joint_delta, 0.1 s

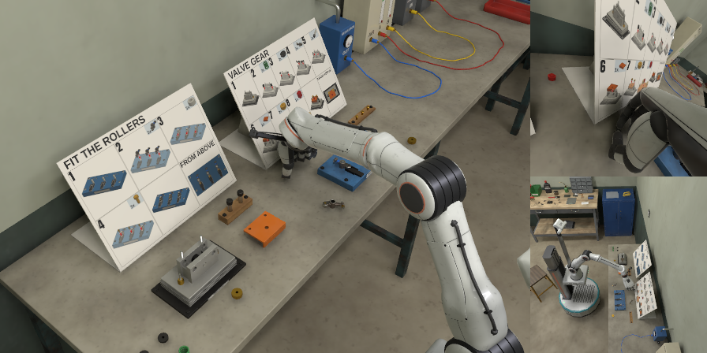R joints 12 31 80 -46 49 52, 771 -214 1, 7 5 -100, 56 -83 0, 0, tips 24 51 154, 26 80 156, 9 61 95, -14 57 85, -30 57 77. Torso joints 346. Base. Camera -52 740 1099, 51 -54 -67, -72 -69 0

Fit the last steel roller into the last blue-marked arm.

R501496492502513489500t500503498i500497499m500500496r499501497l500501497 B500500500
